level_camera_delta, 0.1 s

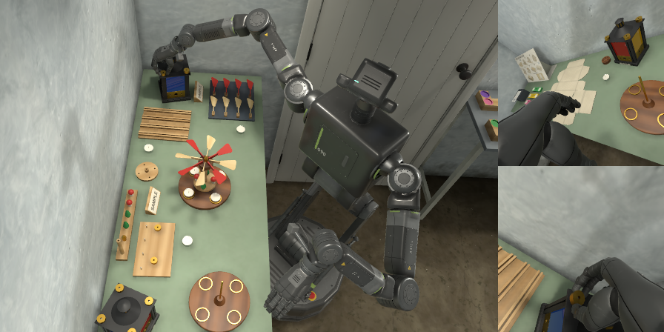R -230 1345 1412, 0 100 0, -100 0 6, 14, tips 12 32 123, 25 61 125, 6 62 125, -10 42 56, -22 41 51. L 222 1235 433, 0 100 0, 74 0 67, 96, tips 15 12 123, 21 -106 124, 4 -106 125, -13 -107 122, -28 -104 102. Base. Camera 1521, 8 81 57, 99 -10 0

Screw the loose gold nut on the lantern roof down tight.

R500499501500503500486t510524491i497487495m500488495r500501499l500500500 L500500500500500500500 B500500500
